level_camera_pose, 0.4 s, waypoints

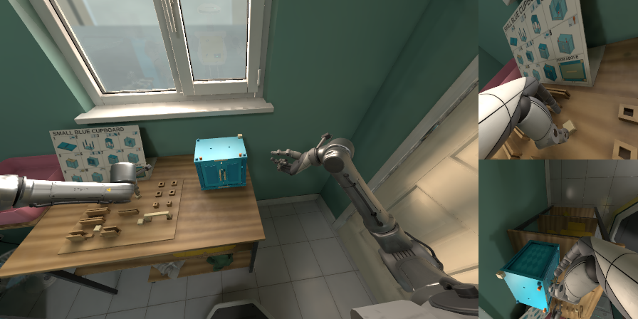R 146 440 496, -89 4 46, 3 100 -2, 7, tips 16 33 134, 17 68 136, 7 47 80, -11 43 71. L -507 633 468, -2 100 1, 84 2 -54, 19, tips 15 -26 134, 17 -75 136, 7 -47 80, -11 -44 71. Base. Head -7 42. Camera 695, 0 68 74, 100 0 0
R537610374411504546503600498007t500500500i500500500m500500500r500500500 L373658367498600501584502446019t500500500i500500500m500500500r500500500 B500500500 E500500

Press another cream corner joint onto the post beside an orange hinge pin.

R537610374411504546503600498008i500501500 L373661367498600501585502447019t500499500m500500499
